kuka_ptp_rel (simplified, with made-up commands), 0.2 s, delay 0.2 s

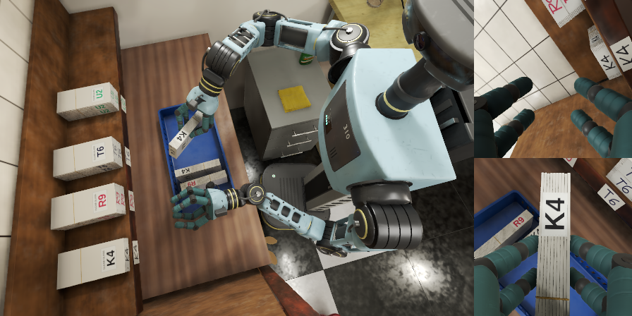R joints 68 39 -57 115 65 -75 92, 522 -40 279, 48 46 -74, 84 -48 25, 20, tips 19 -17 130, 19 19 131, -19 18 130, -19 -19 130. L joints -6 9 -22 122 -83 -41 38, 535 205 270, 92 28 28, 4 63 -77, 38, tips 19 28 131, 19 -27 131, -19 -27 131, -19 27 131. Torso joints 706. Base. Camera 374 262 857, 1 -34 -94, -100 -1 0

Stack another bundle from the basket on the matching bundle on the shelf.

R: PTP_REL {A1 2.56, A2 -1.10, A3 2.05, A4 -3.39, A5 7.89, A6 -3.07, A7 -22.59}
R: GRIP(5.3)
L: PTP_REL {A1 -1.45, A2 2.02, A3 -5.61, A4 -0.05, A5 -10.40, A6 -1.76, A7 -9.34}
L: GRIP(38.5)
